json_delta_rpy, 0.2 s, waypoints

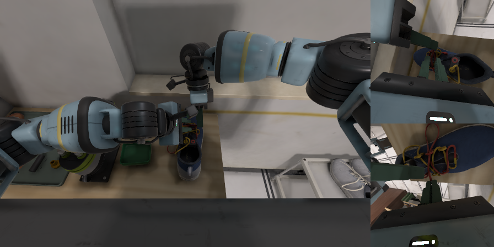R 467 -50 938, -42 -10 -90, 91 -4 -42, 3. L 448 -6 949, 47 -48 -74, -86 -6 -51, 14. Base. Head 0 54. Camera 163 0 1351, 59 0 -81, 0 -100 0

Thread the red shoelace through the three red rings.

{"right": {"position": {"x": 0.0, "y": 0.1, "z": -0.3}, "grip": 0.01}, "left": {"position": {"x": 1.0, "y": -2.0, "z": -3.1}, "rotation": {"roll": 0.0, "pitch": -0.5, "yaw": -0.5}}}
